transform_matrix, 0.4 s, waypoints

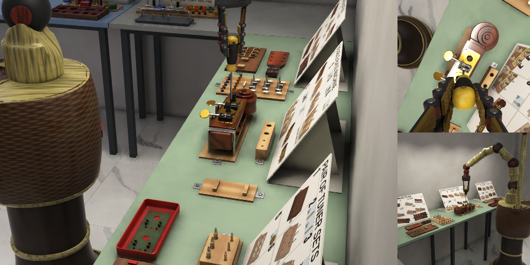R 586 -70 281, 1 1 -100, 99 10 1, 31. Camera 243 -1487 779, 15 87 -47, 98 -17 0
matrix: -0.103 0.995 0.008 0.586 0.995 0.103 0.007 -0.070 0.007 0.009 -1.000 0.281; gripper: 0.031

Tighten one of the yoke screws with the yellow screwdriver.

matrix: 0.097 0.995 0.008 0.585 0.995 -0.097 0.004 -0.069 0.005 0.008 -1.000 0.273; gripper: 0.022
